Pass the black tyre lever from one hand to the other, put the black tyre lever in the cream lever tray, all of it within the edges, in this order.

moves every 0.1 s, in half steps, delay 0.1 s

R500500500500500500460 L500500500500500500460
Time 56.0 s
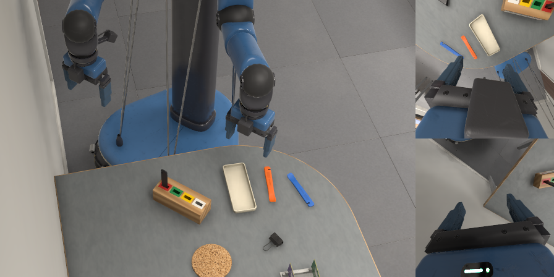C552 R438833536500600500586500449094e435794614 L538842507500600499414500551094e529807583

R504500499501504498460 L501498502498500501460
R508500493501508496460 L499498502497500503460
R517502487502516491460 L499498504493502506500
R526504482504524486470 L500498506490502507467
R529504477503530482500 L500496506488502508500
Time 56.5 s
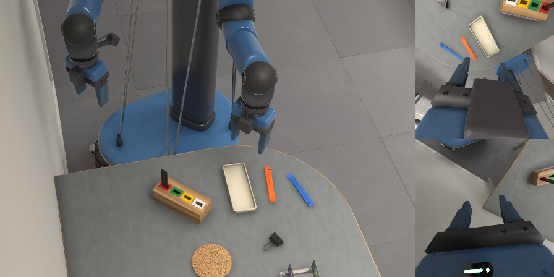C552 R441833533507600502579496439050e435791611 L538841507496600494415500552051e530808586

R531506476503532482500 L498496509488502510500
R531506476505530482500 L498496507488502510500
R531504476505530482500 L498498507488502510500
R530504475503530482500 L500496506488500510500
R530504475503530482500 L500496508488500508500
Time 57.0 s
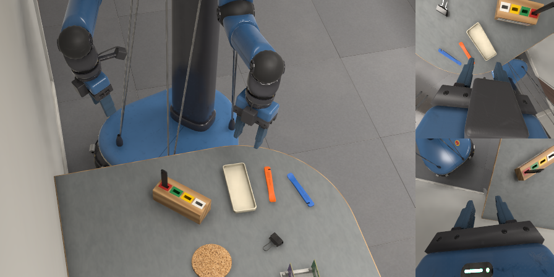C552 R449835527522597502558488420047e434787606 L538841509488598484415498553047e530810591

R530504475503530482500 L498496509488502508500
R530506475503530482500 L498496509488502510500
R530506475503530482500 L498494507488502510500
R530504475503530482500 L498496507488502510500
R528504475503532482500 L500496506488502510500
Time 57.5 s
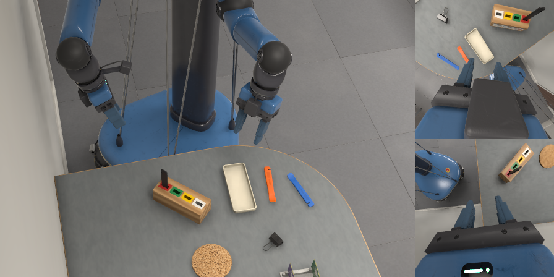C552 R458837519540592496527484405047e434783602 L537839511478594472417497555047e530812600

R528504475504532484500 L500496508488502510500
R530506475504530484500 L498494507488502508500
R530506475503530482500 L498494509488502508500
R528506475503530482500 L498494509488502510500
R528506473503530482500 L498496509488502510500
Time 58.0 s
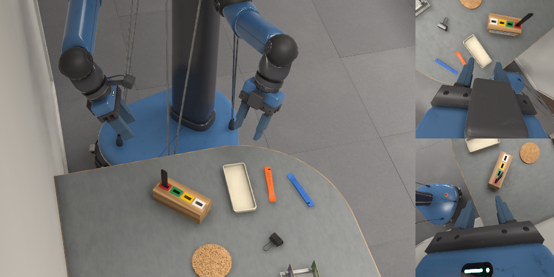C552 R466838513550585487498486401047e434781600 L537838513471588463418497557047e529812605

R530506473503530482500 L498496507488502510500
R530506473503530482500 L500496506488502510500
R528508473503530482500 L500494506488500508500
R526510476503530482500 L498494509488500508500
R525510478504530484500 L498494509488502510500
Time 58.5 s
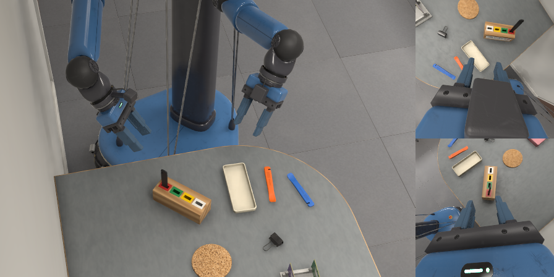C552 R474841505559577474468493405047e436779599 L537837515463581454419496558047e527813611

R521512479504528484500 L500494508488502510500
R516510485503520489500 L500496506492502507500
R512506490502514493500 L499498502495500504500
R507504494499508496500 L498498501496500501500
hold
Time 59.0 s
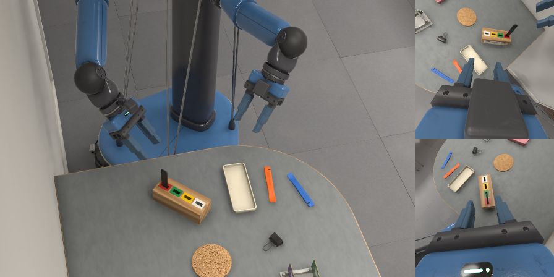C552 R479843501561571464449500414047e438779598 L537836517458574448420496560047e525813615

R500498500500500500500 L501500502
hold
hold
L500498500
Re499510504
Re500522506 Le503512495
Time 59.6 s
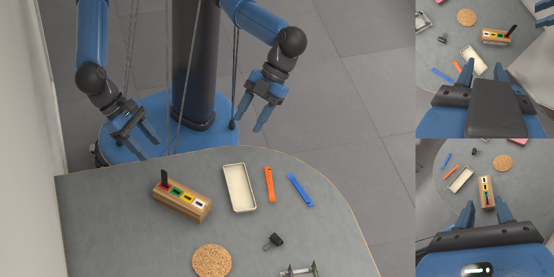C552 R479843501561571464449500414047e438778598 L537836517458574448420497560047e525813615

Re498528509 Le504518493
Re498532509 Le504522493
R500498500e498536509 Le505526490
R500496500e498540509 L500498500e507532488
Re500544506 Le508536485
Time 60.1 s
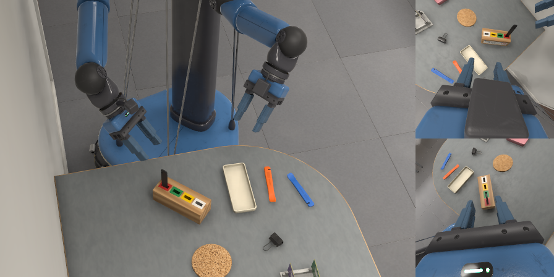C552 R479843501560571464449500414047e438789601 L537836517458574448420497560047e526820613

Re500544506 Le508538485
Re499544504 L500498500e510538483
Re499542502 Le511540480
Re500542500 Le511540480
Re500540500 Le512540478
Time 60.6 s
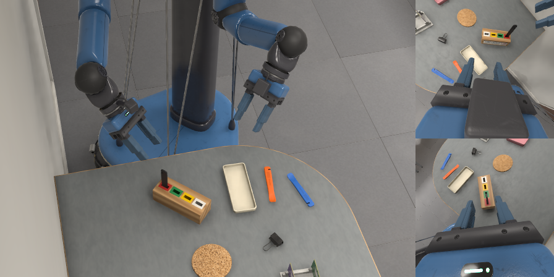C552 R478843501560571464449500414047e438801602 L537836517458574447420497560047e528831609

Re499540498 Le512538478
R500500500e499538498 L500500500e512538478
Re499534496 Le512534478
Re499528496 Le511530480
Re499524496 L500500500e510524483
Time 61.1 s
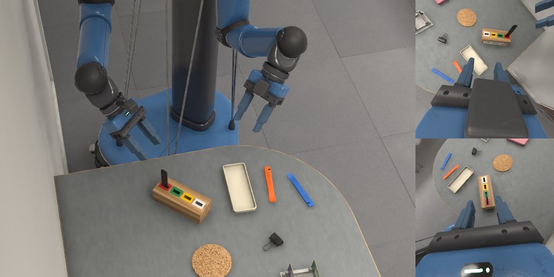C552 R478843501560571464449500414047e438811601 L537836517458574447420497560047e532841603

Re499520498 Le508520485
Re499516498 Le507516488
R501502502
Re500508500 Le503508495
hold
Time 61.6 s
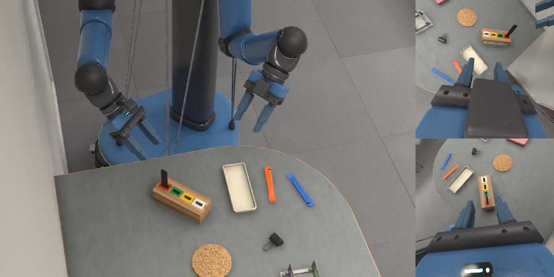C552 R478843501560571464449500414047e438815601 L537835517458574447420496560047e533845600

R500500500
hold
hold
R506512498500500500481
R513526494
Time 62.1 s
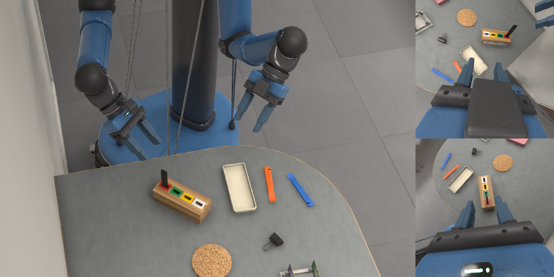C552 R479844501561571464449500414047e438815600 L537836517458574448420496560047e533845600

R520540490
R523548485
R527550484
R527546486
R523538487
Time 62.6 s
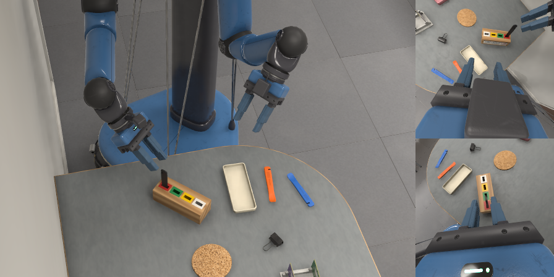C552 R485856497561571465449500414028e441810597 L537836517458574448420496560047e533845600

R520530490 L501500502
R515520494
R507512496
hold
R500500500
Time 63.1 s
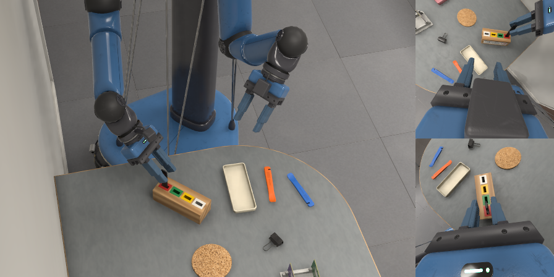C552 R489862495561571464449500414028e443806594 L537836517458574448420496560047e533845600

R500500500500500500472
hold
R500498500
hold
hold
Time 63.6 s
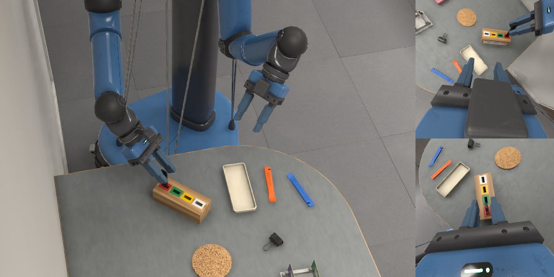C552 R489862495561571464449500414013e443805594 L537836517458574448420496560047e533845600

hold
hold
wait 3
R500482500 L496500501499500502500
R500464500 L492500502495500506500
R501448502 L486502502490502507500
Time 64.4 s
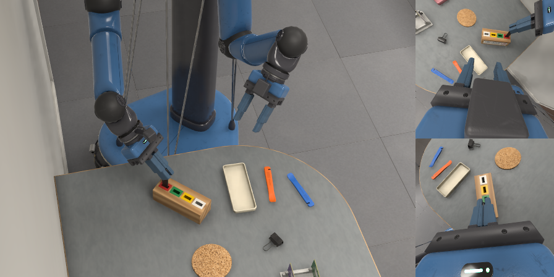C552 R489859494561571464449500414005e443807594 L536836517457573447420496560047e533845601

R503438503 L482502501486502510500
R516440504505502496500 L480504497484502511500
R531448506510504493500 L479504494482502511500
R552454508519508488500 L481504491485502513500
R572460512527510484500 L484504488485502513500
